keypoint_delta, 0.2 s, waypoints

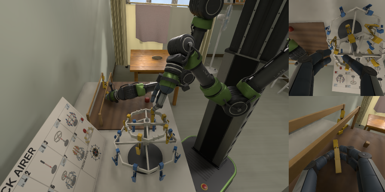R -219 634 890, -43 47 77, 83 -14 54, 8, tips 0 -12 146, 12 14 146, -12 12 147. L 55 397 500, -32 94 7, -8 5 -100, 27, tips 0 23 145, 12 -22 147, -12 -21 147. Base. Camera 662, 2 58 81, 100 -3 0

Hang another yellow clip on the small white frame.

R500500500507499504493502495t500501500i500495500m500497500 L500500500499500496500500504t500500500i500499500m500500500 B500500500
